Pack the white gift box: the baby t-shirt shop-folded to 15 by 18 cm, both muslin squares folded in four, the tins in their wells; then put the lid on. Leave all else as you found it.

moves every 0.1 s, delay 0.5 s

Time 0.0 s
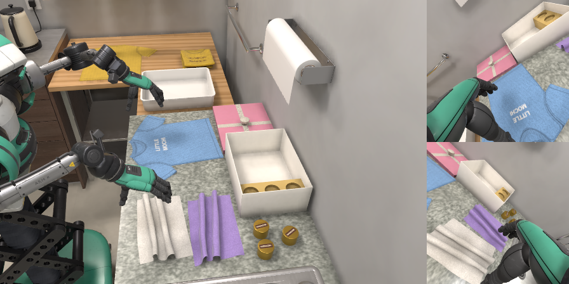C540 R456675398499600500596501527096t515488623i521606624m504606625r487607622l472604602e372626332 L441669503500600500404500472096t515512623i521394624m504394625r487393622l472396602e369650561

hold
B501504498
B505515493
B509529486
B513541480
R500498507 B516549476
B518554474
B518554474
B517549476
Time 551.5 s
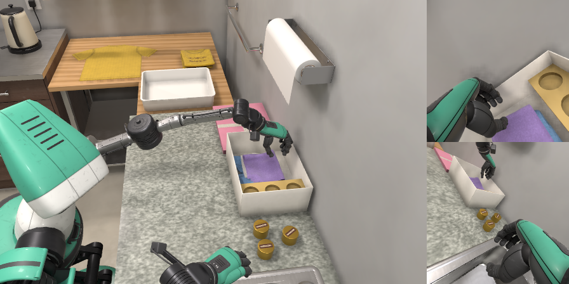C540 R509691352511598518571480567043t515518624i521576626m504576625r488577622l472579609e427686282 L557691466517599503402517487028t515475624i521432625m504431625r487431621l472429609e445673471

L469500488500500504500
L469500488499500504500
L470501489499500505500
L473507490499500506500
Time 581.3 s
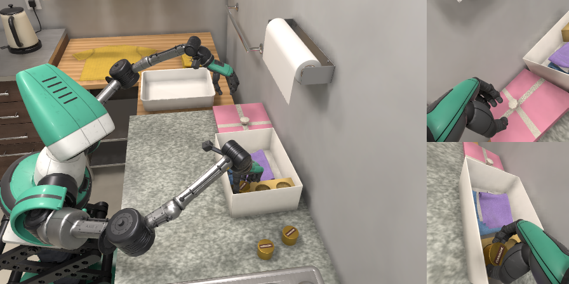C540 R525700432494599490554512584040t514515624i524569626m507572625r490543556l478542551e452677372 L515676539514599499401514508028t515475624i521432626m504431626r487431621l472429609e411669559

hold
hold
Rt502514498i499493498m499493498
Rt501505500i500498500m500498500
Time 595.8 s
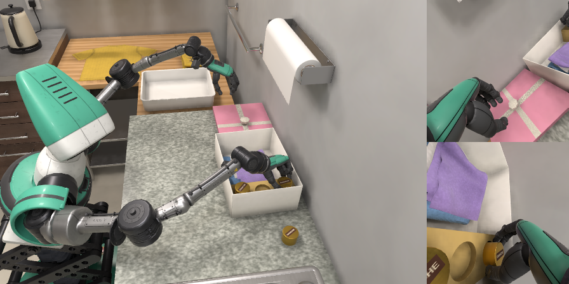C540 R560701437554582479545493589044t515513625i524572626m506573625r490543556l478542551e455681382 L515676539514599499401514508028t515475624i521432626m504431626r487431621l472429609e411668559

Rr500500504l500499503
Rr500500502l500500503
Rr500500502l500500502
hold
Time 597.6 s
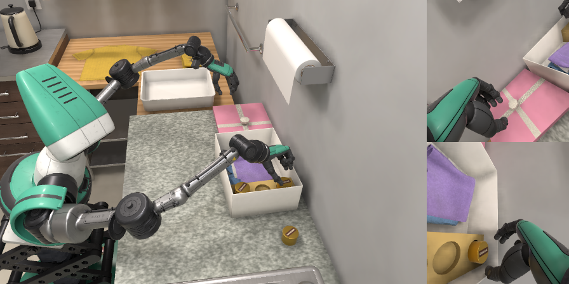C540 R558689436553582478547493588054t515512625i524582626m506581626r490540566l478539560e455676384 L515676539514599499401514508028t515475624i521432626m504431626r487431621l472429609e411668559

R498496492501501502500t500493500i500507500m500507500
R498494485501502503500
R498493477501504504500e496493493
R499494471502506505500
R501497466503507506500
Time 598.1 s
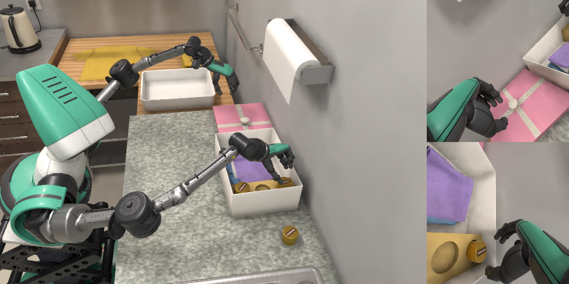C540 R558689436553582477548493588055t515512625i524582626m506581626r490540566l478539560e454675385 L515676539514599499401514508028t515475624i521432626m504431626r487431621l472429609e411669559

R503502464503507507500
R504505463503507508500
R505507465504507507500
R505510468504507506500
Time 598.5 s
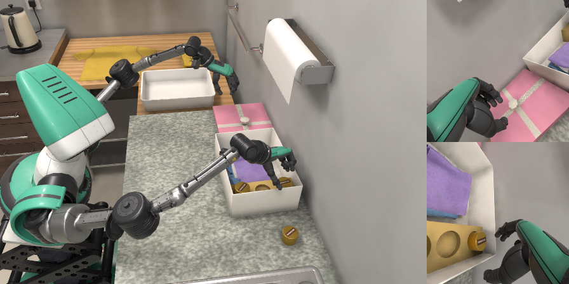C540 R557687430549584477551494586068t515506625i524588626m506588626r490540566l478539560e454674383 L515676539514599499401514508028t515475624i521432626m504431626r487431621l472429609e411668559

R506516471503507505500
R507523476503507504500
R506528483502505502500
R503529491
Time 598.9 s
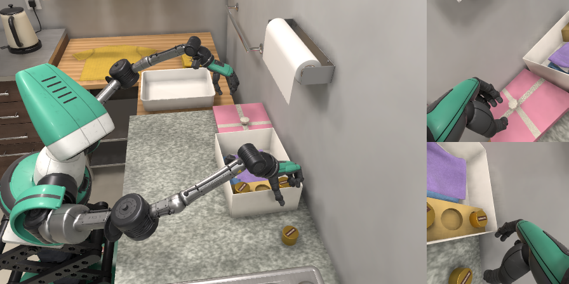C540 R558688413536590477561496579068t515505625i524589626m506588625r490540566l478539560e453673381 L515676539514599499401514508028t515475624i521432626m504431626r487431621l472429609e411668559

R501525497500501500500
R500518500e499506489
R499511501
hold
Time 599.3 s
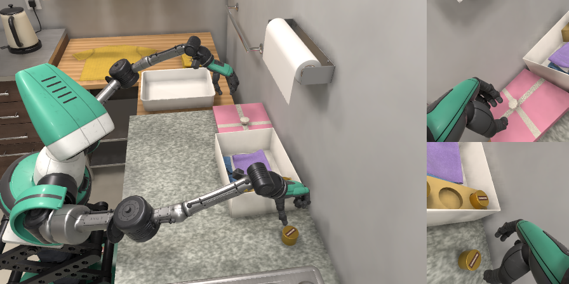C540 R560696401527594479569496572068t515505625i524589626m506588625r490540566l478539560e454676382 L515676539514599499401514508028t515475624i521432626m504431626r487431621l472429609e411668559

hold
hold
hold
R500503499500498500500
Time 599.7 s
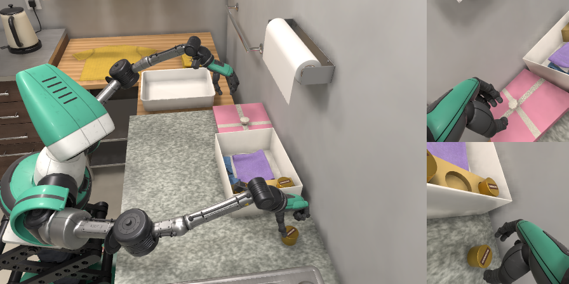C540 R561706400527594478570497571068t515505625i524589626m506588625r490540566l478539560e454681375 L515676539514599499401514508028t515475624i521432626m504431626r487431621l472429609e411669559

R499506499500497500500
R499509498500497500500
R499511499500497500500
R499512499500497500500
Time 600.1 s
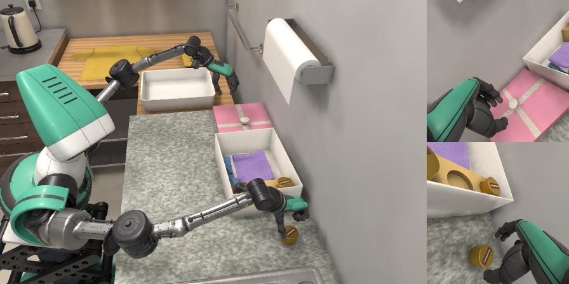C540 R561707400527594478570496571068t515505625i524589626m506588625r490540566l478539560e454682374 L515675539514599499401514508028t515475624i521432626m504431626r487431621l472429609e411669559

R499512499
R500510500500499500500
R500508500500499500500
hold
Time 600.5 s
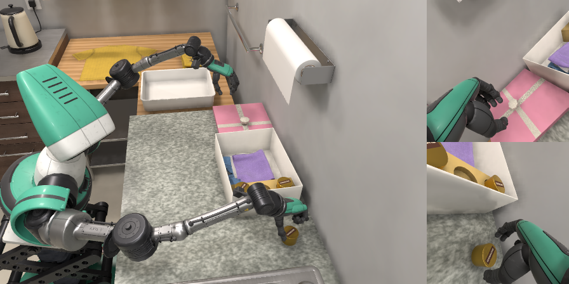C540 R561710399528594479567496574068t515505625i524589626m506588625r490540566l478539560e454683373 L515676539514599499401514508028t515475624i521432626m504431626r487431621l472429609e411669559

hold
hold
Rt500504500i500498500m500495500
hold
